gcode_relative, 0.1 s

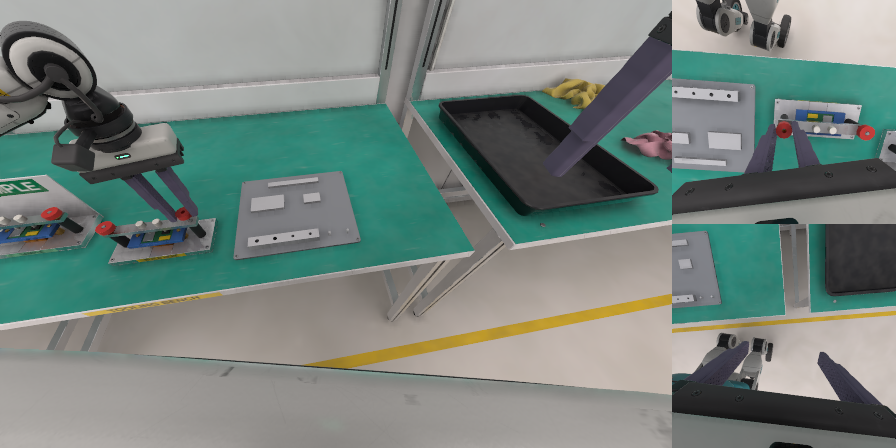R 360 -300 285, 0 0 -100, 0 -100 0, 128. L 412 334 93, 0 0 -100, -43 90 0, 28. Base. Camera 143 5 445, 59 4 -81, 6 -100 0

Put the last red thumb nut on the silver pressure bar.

T2 G91 G1 X1.0 Y0.0 Z-1.9 A0.0 B0.0 C0.0 S0.0
